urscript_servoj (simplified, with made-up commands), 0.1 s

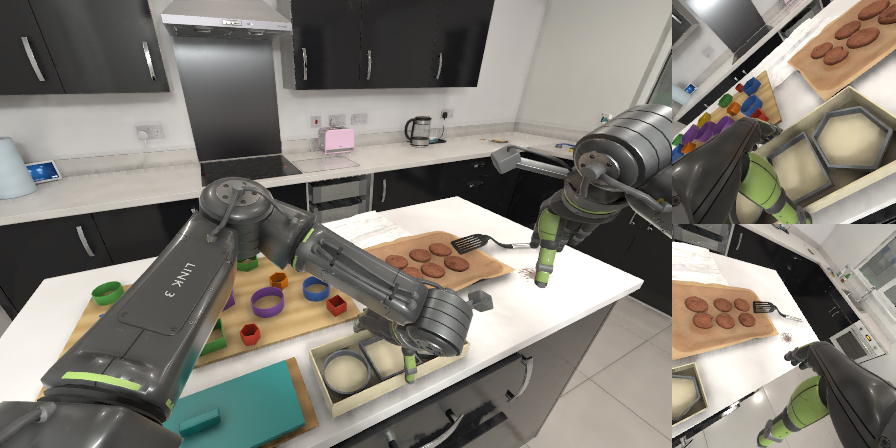R joints 96 13 -63 76 -124 98 -127, 592 -36 1184, 0 0 -100, 100 0 0, 96, tips 15 -12 123, 21 106 124, 4 106 125, -13 107 122, -28 104 102. L joints 106 26 -113 112 70 -100 141, 471 154 986, 6 3 -100, -57 -82 -6, 96, tips 15 17 120, 21 -108 123, 4 -106 125, -12 -106 122, -28 -99 105. Torso joints 443. Base. Camera 103 48 1441, 76 46 -46, 52 -86 0
right: servoj([1.6737, 0.2291, -1.1068, 1.3197, -2.1688, 1.7157, -2.2227])
right: rq_move(0)
right: set_thumb([0.015, -0.012, 0.123])
right: set_index([0.021, 0.106, 0.124])
right: set_middle([0.004, 0.106, 0.125])
right: set_ring([-0.013, 0.107, 0.122])
right: set_little([-0.028, 0.104, 0.102])
left: servoj([1.8481, 0.4518, -1.9792, 1.9559, 1.2153, -1.7374, 2.4528])
left: rq_move(0)
left: set_thumb([0.015, 0.017, 0.120])
left: set_index([0.021, -0.108, 0.123])
left: set_middle([0.004, -0.106, 0.125])
left: set_ring([-0.012, -0.106, 0.122])
left: set_little([-0.028, -0.099, 0.105])
set_torso([0.443])
set_base([0.000, 0.000, 0.0000])

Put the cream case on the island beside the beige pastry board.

right: servoj([1.6735, 0.2297, -1.1067, 1.3205, -2.1687, 1.7160, -2.2224])
left: servoj([1.8490, 0.4537, -1.9784, 1.9595, 1.2153, -1.7385, 2.4538])
left: rq_move(6)
left: set_thumb([0.012, 0.001, 0.123])
left: set_index([0.021, -0.091, 0.128])
left: set_middle([0.004, -0.097, 0.126])
left: set_ring([-0.012, -0.101, 0.123])
left: set_little([-0.028, -0.099, 0.106])
